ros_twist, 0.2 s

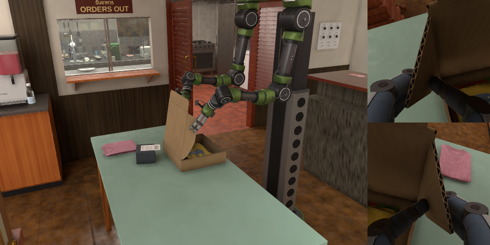R 626 -159 252, 70 0 -72, 26 -93 25, 0, tips 0 -7 144, 12 8 146, -12 9 146. L 622 161 251, 69 1 -72, -24 -94 -24, 0, tips 0 7 144, 12 -7 147, -12 -9 147. Base. Camera 1193 1477 805, -34 -87 -34, -93 37 -2

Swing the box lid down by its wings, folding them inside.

right_twist: {linear: {x: -0.027, y: 0.020, z: -0.013}, angular: {x: 0.23, y: -0.10, z: -0.39}}
right_gripper: {position: 0.000}
right_thumb: {thumb_x: 0.000, thumb_y: 0.000, thumb_z: 0.000}
right_index: {index_x: 0.000, index_y: 0.000, index_z: 0.000}
right_middle: {middle_x: 0.000, middle_y: 0.000, middle_z: 0.000}
left_twist: {linear: {x: -0.025, y: -0.019, z: -0.011}, angular: {x: -0.21, y: -0.09, z: 0.39}}
left_gripper: {position: 0.000}
left_thumb: {thumb_x: 0.000, thumb_y: 0.000, thumb_z: 0.000}
left_index: {index_x: 0.000, index_y: 0.000, index_z: 0.000}
left_middle: {middle_x: 0.000, middle_y: 0.000, middle_z: 0.000}
cmd_vel: {linear: {x: 0.000, y: 0.000}, angular: {z: 0.00}}
